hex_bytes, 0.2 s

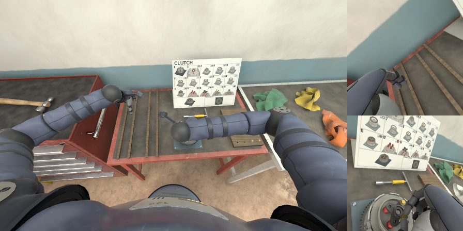R 73 565 310, -4 99 10, 65 -5 76, 0, tips 18 34 106, 19 56 108, 7 43 68, -10 42 60, -21 40 54. L -234 547 459, 0 100 0, 6 0 -100, 84, tips 15 3 125, 24 -97 126, 6 -97 125, -10 -40 66, -22 -39 60. Base. Camera 1475, 0 82 58, 100 0 0

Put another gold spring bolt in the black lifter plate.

8287D381C800800800FFF800800800800800800800800800800800800800800800800800800800800800201800800800800800800800800800800800800800800800800800800
